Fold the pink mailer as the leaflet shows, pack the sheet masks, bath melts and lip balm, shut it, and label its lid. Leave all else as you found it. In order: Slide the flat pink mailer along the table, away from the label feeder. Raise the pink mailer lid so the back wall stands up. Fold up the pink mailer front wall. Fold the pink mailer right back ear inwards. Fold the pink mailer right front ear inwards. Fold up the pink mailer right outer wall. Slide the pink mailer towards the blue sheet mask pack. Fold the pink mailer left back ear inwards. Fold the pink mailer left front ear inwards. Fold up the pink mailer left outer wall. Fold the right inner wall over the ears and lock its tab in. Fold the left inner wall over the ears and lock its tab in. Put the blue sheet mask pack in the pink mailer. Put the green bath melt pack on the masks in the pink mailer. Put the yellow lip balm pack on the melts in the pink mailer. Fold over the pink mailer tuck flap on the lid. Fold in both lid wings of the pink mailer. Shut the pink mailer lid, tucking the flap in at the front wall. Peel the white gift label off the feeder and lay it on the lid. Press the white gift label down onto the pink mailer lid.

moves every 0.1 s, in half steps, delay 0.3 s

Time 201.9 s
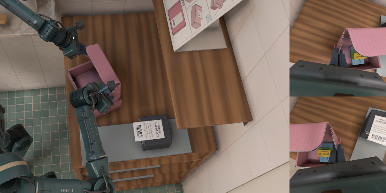C565 R500814389546581537563500422002e494791299 L476814436557581516525502403002e381743457

R479520497519520469500e484516510 L484524488513478466500e503542500
R478524492521508460500e488522487 L479528490518490460500
R479530487521500457500e485526477 L480534493521498457500
R482530487519498456500e485524477 L477536496522500459500
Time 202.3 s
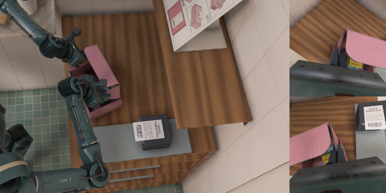C565 R497815391561575524535502406002e489795310 L476815432556575535554499416002e389748455

R484530488518496455500e486520483 L479538497524502460500
R486532488516494453500e486520485 L480538502527506460500
R491524492512494465500e489514491 L486530501519504472500
L492516501508500488500
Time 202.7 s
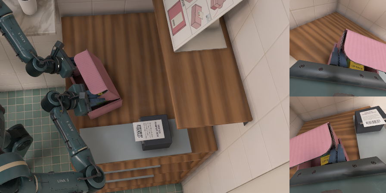C565 R493820389581548533534507406002e486799306 L472820430575547546555494417002e387761455

L496508502
hold
L500500500500500500500
hold
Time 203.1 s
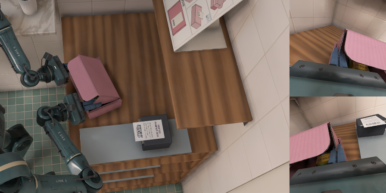C565 R491825388588524540540506409002e484802304 L470825429585523548550494414002e386771453

hold
hold
hold
L499502502500500500518
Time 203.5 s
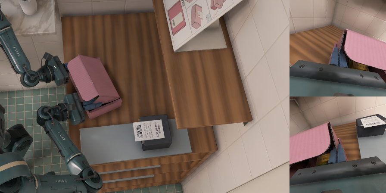C565 R491825388588525540540506408002e484802304 L470825429584524548551494414002e386771453

hold
L500500500
hold
hold
hold
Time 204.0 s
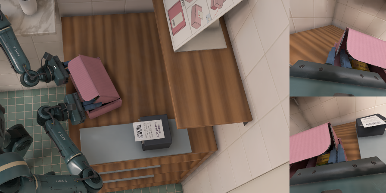C565 R491825388588525540540506408002e484802304 L470825429584524548551494414020e385771453

L490498497500510500500
L468494491500526500500e438484523
L451488490500540500500e396480529
L443486493500548500500e366478524
L449484507514546512492e374466515
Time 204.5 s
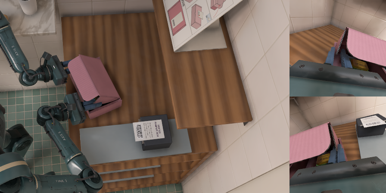C565 R491825388588525540540506408002e484802304 L469825429586524546548494413020e384770454

L464486524538540527500e401456508
L476486537555534537493e429446505
L479486543560532541495e452446501
L485484539560532541500e476436503
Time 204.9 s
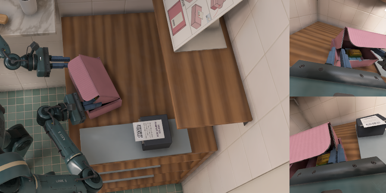C565 R491825388588525540540506408002e484802304 L457822428595528516516502401013e360765459

Re500500503 L490482536560532541497e499432504
L499480528545528536500e514432502
L508482515522522532500e531430500
L512484508504516530500e542426497
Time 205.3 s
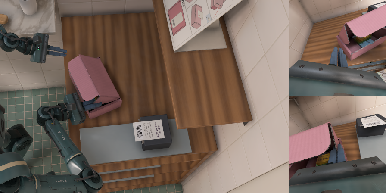C565 R491825388588525540540506408002e484802304 L453819437587549511486544411000e349753459

L513484506498514527500e546420492
L512482508498514524500e542428488
L512482508498512524500e537444487
L515482505498512524500e534456487
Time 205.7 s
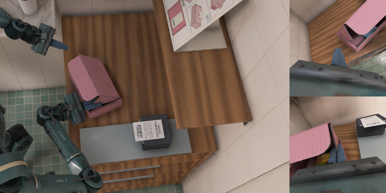C565 R491825388588525540540506408002e484802304 L454815440576564507464552422000e354738459

L514484502499512523500e534462487
L516482500497512521500e536466486
L516482503498512524500e532480490
L526474504497518534500e540510500
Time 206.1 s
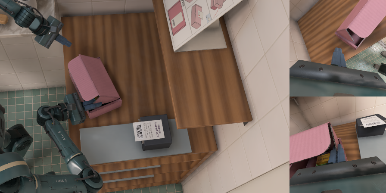C565 R491825388588525540540506408002e484802304 L458811442563578499447542426000e362726457

L535468499495526546500e564530502
L548480478493524544500e593534493
L560500454493516536500e613522476
L568520439497506529500e620516461
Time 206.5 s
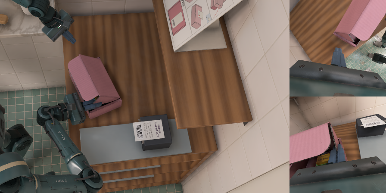C565 R491825388588525540540506408002e484802304 L463806444544590492431527433000e370722455

L574528432498502524500e621518448
L564534434499502520500e607526446
L549534442500502516500e580528453
L518532460499500510500e542518473
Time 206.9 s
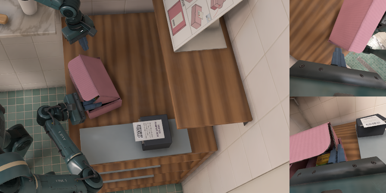C565 R491825388588525540540506408002e484802304 L476806434518597485421505439000e392727451

R500498500501500498518 L490530475
L481520489
R500500500 L489510498
L497506500
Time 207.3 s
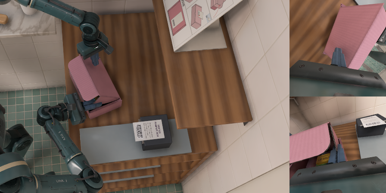C565 R491825388588525540540506408002e484802304 L484812424508598484420497440000e410732441

hold
hold
R498500499
R485496493500490500500
R470490482500474500500
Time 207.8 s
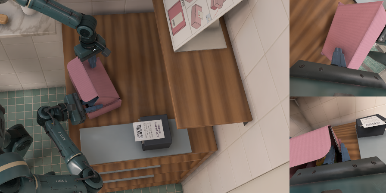C565 R491825388588525540540506408020e484802304 L482815422508598484420497440000e408733442

R464486472500462500500
R465484464498456499492
R472474462483458501500e544444430
R479464463462462504493e546430450
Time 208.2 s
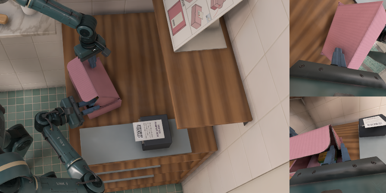C565 R487824385583525550551506414020e486801300 L482815422508598484420497440000e408733442

R484454470445468506495e548422475
R485450471435470505500e544418498
R484452481435474508497e538424527
R482458493440480512500e528436550
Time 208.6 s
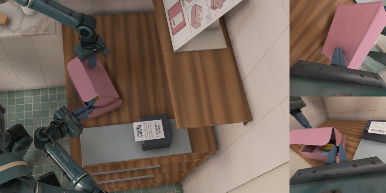C565 R481817377564537567574494433006e495791286 L482815422508598484420497440000e409732442

R480468514462504528500e511470570
R479478534489534543500e493504581
R477486549502552549500e483522588
R476490556505556552500e475526584
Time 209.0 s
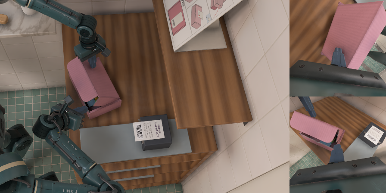C565 R477808374550568554585475453000e503775289 L482815422508598484420497440000e408733442

R479494558507554551500e476520571
R483500554506550545500e483502557
R495516540504534530500e491498532
R508530525502514513500e496506505
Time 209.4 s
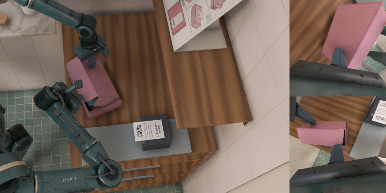C565 R473805384538584538566504425000e500778307 L482815422508598484420497440000e409733442

R509528511e497514492
R506512502e498508493
hold
hold
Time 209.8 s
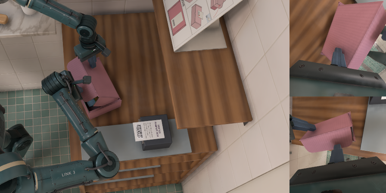C565 R472808391530590532547516413000e497779314 L482815422508598484420497440000e409733442

R504514501499498502500 L499506502
R507528504498496506500 L496508502500498500500
R510536503496496507500 L496512502
R510536503498498506500 L494512500
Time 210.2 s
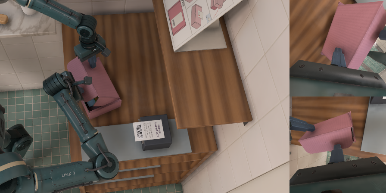C565 R472810392530590533548516413000e497780314 L482815422508598484420497440000e409732442

R510538503498498506500 L493516499
R506538502496500507500 L490518497
R503538500495500509500 L487520497
R500536500495498509500 L485524495
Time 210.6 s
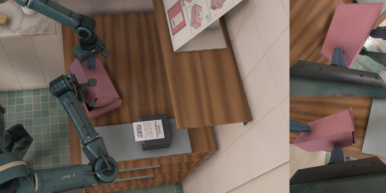C565 R474817393525592532549517414000e496782311 L481816422508598484421497439000e408733442

R496532499495498509500 L487528494
R493528496495500509500 L488530495
R491518495498500506500 L488532495500498500500
R489504491499498502526 L490532497
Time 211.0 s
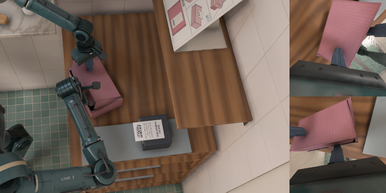C565 R474825392518594529549517414000e495786309 L478820421508598484421497439000e407734443

R485480471500494494500e512488486 L493530499
R490464450499490486500 L494530500
R513468442498478472500 L497528500
R537482448497468458500 L499526502e500522503
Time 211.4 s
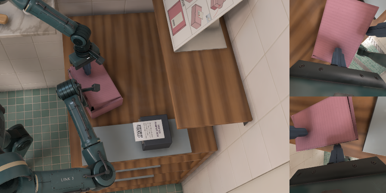C565 R472827391515595527549516414004e494787309 L476826419508598484421497439000e407736444

R549488452495462451500 L499524502e499524504
R550488454495462451500 L500520503
R552488452495462451500 L500512503
R552490452495462451500 L500510503
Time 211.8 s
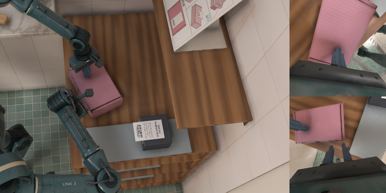C565 R476822379532590530566502425026e499782301 L476831419508598484421497439000e408740444

R552490452496462449500 L499500502
R550488454496462449500e504466419 L499486504
R549488452495462451500e497462411 L502462513
R549488452495462451500e487466402 L509438523
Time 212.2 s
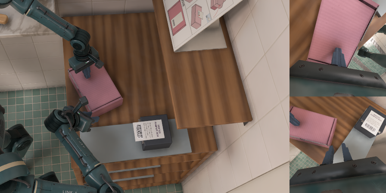C565 R487819369553575540580472447026e502776288 L476832419508598484421497439000e407742445

R550488451496462452500e473468393 L514422536
R552488452498462451500e465466391 L515420541
R549486452496462449500e458462395 L511446528
R549488452496462449500
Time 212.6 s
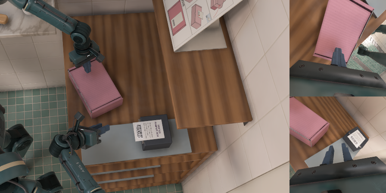C565 R497817359563555555576442471026e501768269 L477823423508598484421497439000e406738445

R552488452496462449500
R549490452496462452500
R545490457496462452500
R543492463495464454500
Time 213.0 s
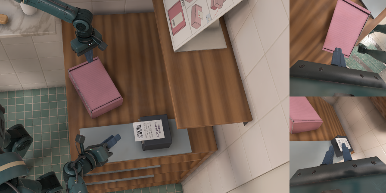C565 R508814348562533572555417491026e493761247 L478814427508598484421497439000e404734446

R536504489495464454500
R530516520495462454500
R516516527499472467500
R505506515
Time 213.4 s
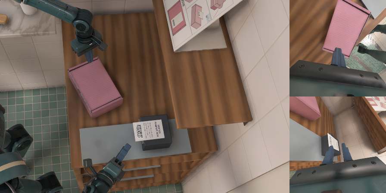C565 R518812340549516586523403505026e484756236 L478814427508598484421497439000e404734446

R497500503500498497500
hold
R500500500
R501520498500498500500
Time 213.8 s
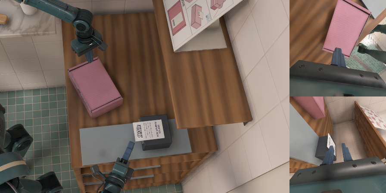C565 R521815344537509593504400508026e487758240 L478814427508598484421497439000e404734446

R501546498500496500500
R503554505500496500500
R507542519e524520536
R511524533500498500500
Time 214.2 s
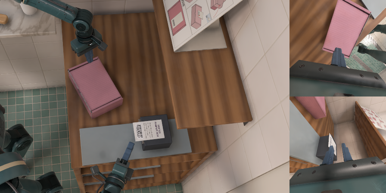C565 R521818343536509593503400508026e488759240 L478814427508598484421497439000e404734446

R518510544
R518506547
R518504547
R511502533
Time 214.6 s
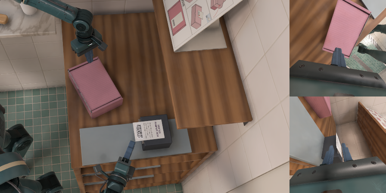C565 R523825349534508594503400508026e492764248 L478814427508598484421497439000e404734446

hold
R502500501
R501500498500500500496
hold
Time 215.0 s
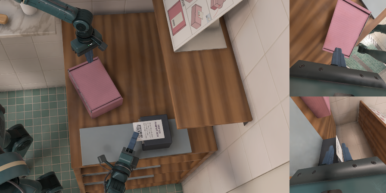C565 R526826357534509594503400508026e496767255 L478814427508598484421497439000e404734446

hold
R500500500500500500496
hold
R500500500500500500496
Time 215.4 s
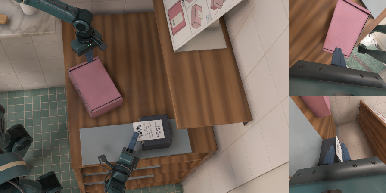C565 R526826357534509594503400508022e496767255 L478814427508598484421497439000e404734446

hold
R500500500500500500496
hold
R500500500500500500497
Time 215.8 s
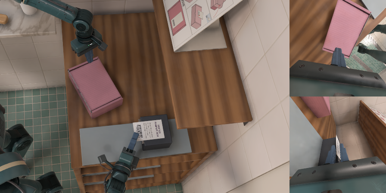C565 R526826357534509594503400508014e496767255 L478814427508598484421497439000e404734446

hold
R500500500500500500497
hold
hold
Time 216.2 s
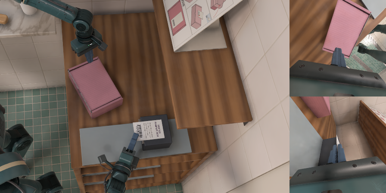C565 R526826357534509594503400508004e496767255 L478814427508598484421497439000e404734446

hold
hold
hold
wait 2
R500486500
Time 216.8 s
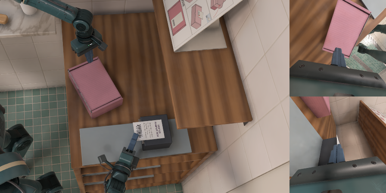C565 R526826357534509594503400508000e496767255 L478814427508598484421497439000e404734446

R500470500
R498472499
hold
hold
hold
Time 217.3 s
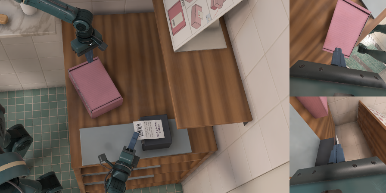C565 R526822357534509594503400508000e495765253 L478814427508598484421497439000e404734446

hold
R469490526499494502500
R438480554496488505500
R421476567496484505500e511500520
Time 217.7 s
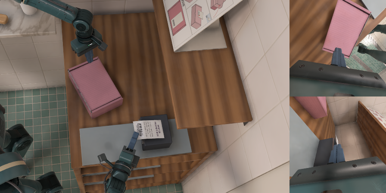C565 R526822356534509594503400508000e495765252 L478814427508598484421497439000e404734446

R424480564496484505500e515500529
R423490565496484505500
R423498565496484505500
R421506564498484506500
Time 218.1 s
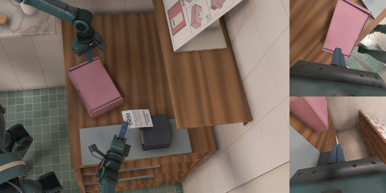C565 R514818367525512596505401511000e496765255 L478814427508598484421497439000e404734446

R421512564496484505500e517520560
R423514565496484505500e518516568
R426514565496484505500
R424514564496484505500
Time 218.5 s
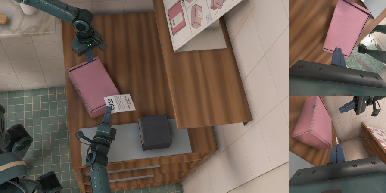C565 R499818379515515598507401514000e499768263 L478814427508598484421497439000e404734446

R427512561496486505500
R453508539497490503500
hold
R498500499
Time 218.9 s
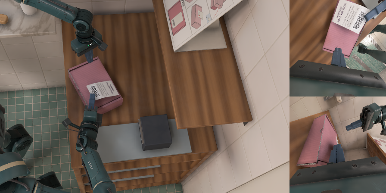C565 R481821395501518598508402518000e502772278 L478814427508598484421497439000e404734446

hold
R500502500 L504502495
R501512498499500502500e500500506 L527518468
R500520497497498503500 L555536436500496500500
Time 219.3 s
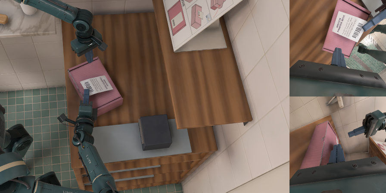C565 R477822398498519598509402519000e502774283 L478814427508598484421497439000e404734446

R501524496 L569548420502494501500e578534440
R501526496499498502500 L565548424500494500500e573534436
R500516497499498502500 L540542453
R500506500 L513536485
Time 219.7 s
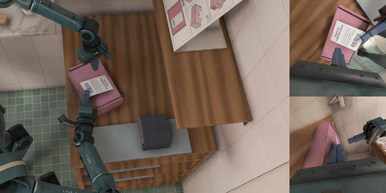C565 R476824398498520598510402520000e502775284 L484818421508598484422497438000e410737442

L502532501
L500532503
L500526500
R500500500500500500510 L500518500
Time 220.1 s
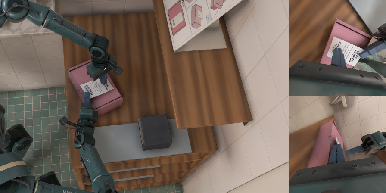C565 R477827397496520598510403521000e502776284 L493828410509598485423497436000e420744432

R500500500500500500509
L500508500
hold
R500500500
